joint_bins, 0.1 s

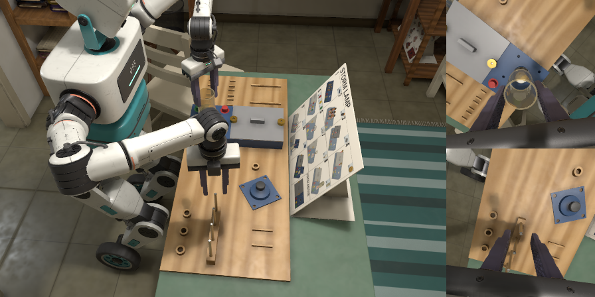R joints 131 50 -125 100 -65 85 117, 454 -282 155, 0 0 -100, 97 25 0, 41. L joints 124 22 -100 108 121 -85 43, 356 44 183, 0 0 -100, -63 -78 0, 58. Torso joints 254. Base. Camera 604 -866 1049, -13 63 -77, 98 19 -2

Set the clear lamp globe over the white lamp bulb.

128 128 128 128 128 128 128 82 126 128 126 130 125 131 129 105 128 128 128 128
